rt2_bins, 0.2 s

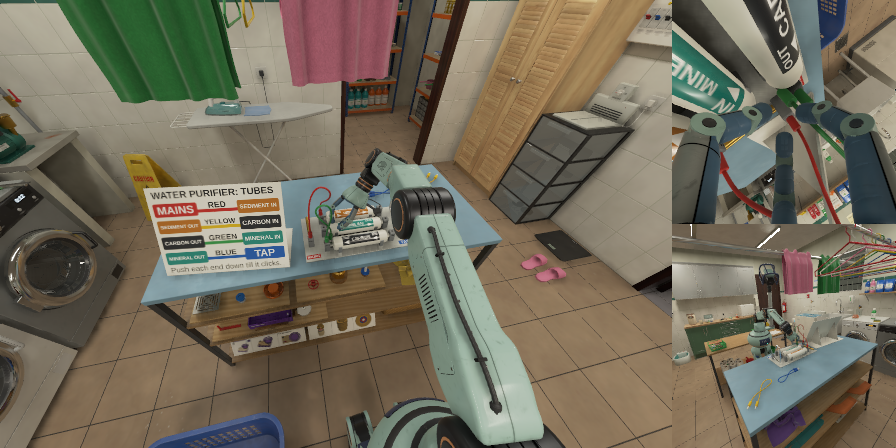R 607 71 103, -28 61 -74, -41 62 66, 26, tips 0 -21 147, 18 11 146, -18 11 147. Base. Head -12 46. Camera 50 194 686, 68 -14 -72, -20 -98 0

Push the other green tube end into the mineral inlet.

0 128 128 128 128 128 128 208 128 128 128 128 128 128 128 128 128 128 128 128 128 128
